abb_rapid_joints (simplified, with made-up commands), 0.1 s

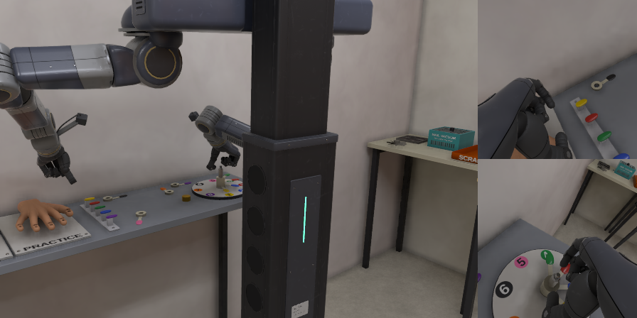R joints 6 10 -39 101 -36 -104 106, 444 -158 802, 31 7 -95, 22 -98 0, 25, tips 16 19 107, 16 75 107, 6 43 73, -10 41 63, -22 40 57. L joints 87 85 -119 101 -91 21 -163, 441 322 836, 0 -34 -94, -100 0 0, 25, tips 16 -19 106, 16 -75 108, 6 -43 74, -10 -40 66, -21 -40 59. Torso joints 557. Base. Camera -789 551 1213, 81 -52 -26, -54 -84 1
T_ROB_R: MoveAbsJ [6.0,9.6,-39.1,101.2,-35.9,-103.5,106.2], v10, fine, tool0;
T_ROB_R: g_MoveTo 25.5;
T_ROB_R: Set_thumb [16.5,18.8,106.7];
T_ROB_R: Set_index [16.3,75.1,107.3];
T_ROB_R: Set_middle [6.3,43.4,72.9];
T_ROB_R: Set_ring [-10.1,41.2,63.2];
T_ROB_R: Set_little [-21.9,40.4,56.8];
T_ROB_L: MoveAbsJ [87.1,84.9,-119.4,101.4,-91.3,21.4,-163.1], v10, fine, tool0;
T_ROB_L: g_MoveTo 25.1;
T_ROB_L: Set_thumb [16.1,-19.3,106.4];
T_ROB_L: Set_index [16.2,-75.2,107.7];
T_ROB_L: Set_middle [6.3,-43.5,74.0];
T_ROB_L: Set_ring [-9.6,-40.3,66.1];
T_ROB_L: Set_little [-20.9,-39.6,59.2];
Set_torso [557.5];
Set_base [0.0,0.0,0.0];

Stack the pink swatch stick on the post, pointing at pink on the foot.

T_ROB_R: MoveAbsJ [6.6,6.7,-40.1,105.8,-36.2,-99.2,97.7], v200, fine, tool0;
T_ROB_R: g_MoveTo 25.7;
T_ROB_R: Set_thumb [17.0,18.9,107.1];
T_ROB_R: Set_index [16.2,75.2,107.2];
T_ROB_R: Set_middle [6.3,43.3,74.4];
T_ROB_R: Set_ring [-10.1,41.2,65.1];
T_ROB_R: Set_little [-21.8,40.5,58.0];
T_ROB_L: g_MoveTo 25.3;
T_ROB_L: Set_thumb [15.9,-18.4,106.5];
T_ROB_L: Set_index [16.4,-75.6,107.6];
T_ROB_L: Set_middle [6.3,-43.5,74.2];
T_ROB_L: Set_ring [-9.7,-40.3,66.0];
T_ROB_L: Set_little [-20.7,-39.5,59.4];
Set_base [0.0,-0.1,0.0];
